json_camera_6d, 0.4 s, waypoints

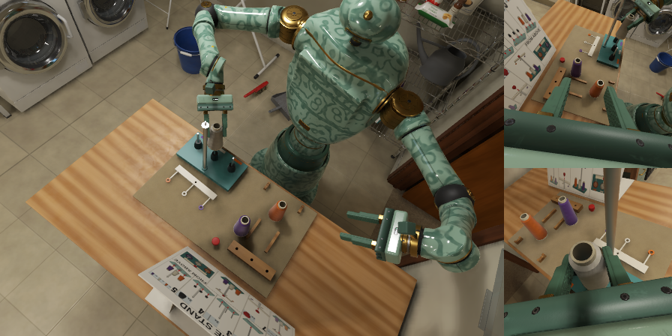R -115 -111 949, 3 99 15, -97 7 -21, 42. L 237 141 714, -81 -11 57, 43 -77 47, 50. Base. Camera 994, 15 -46 -88
{"right": {"position": [-0.115, -0.111, 0.949], "rotation": [0.221, 0.135, -0.966, -0.975, 0.065, -0.214], "gripper": 0.042}, "left": {"position": [0.237, 0.141, 0.714], "rotation": [-0.387, -0.634, -0.669, 0.434, -0.766, 0.474], "gripper": 0.050}, "base": [0.000, 0.000, 0.000]}

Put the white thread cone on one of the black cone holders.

{"right": {"position": [-0.120, -0.094, 0.984], "rotation": [0.208, 0.139, -0.968, -0.978, 0.062, -0.201], "gripper": 0.038}, "left": {"position": [0.237, 0.141, 0.715], "rotation": [-0.387, -0.634, -0.669, 0.434, -0.766, 0.474], "gripper": 0.050}, "base": [0.000, 0.000, 0.000]}
